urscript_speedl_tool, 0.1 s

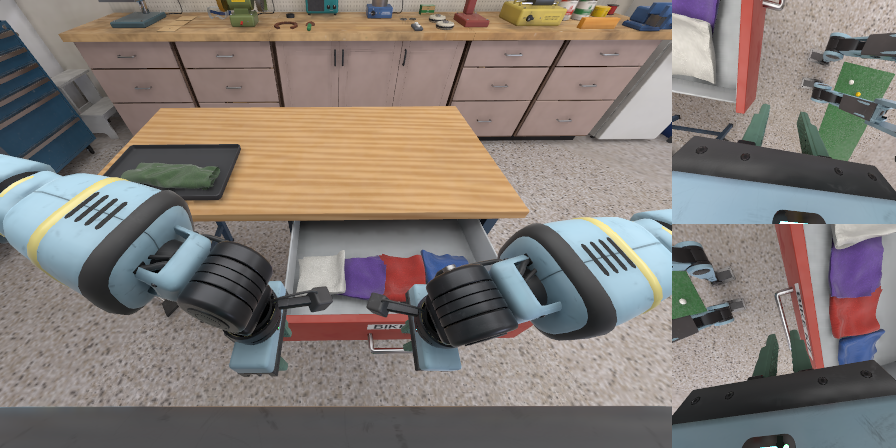R 130 476 151, -7 99 15, 2 -15 99, 18. L -88 449 127, 11 99 -1, -1 0 -100, 39. Base. Head 0 49. Camera 1360, 0 75 66, 100 0 0

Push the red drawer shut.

speedl(in_tool([-0.021, -0.002, 0.079, -0.47, -0.09, -0.05]), a=5) # right
rq_move(225) # right
speedl(in_tool([0.000, 0.000, 0.000, 0.00, 0.00, 0.00]), a=5) # left
rq_move(164) # left
set_base([0.000, 0.000, 0.00])
set_head([0.00, 0.00])
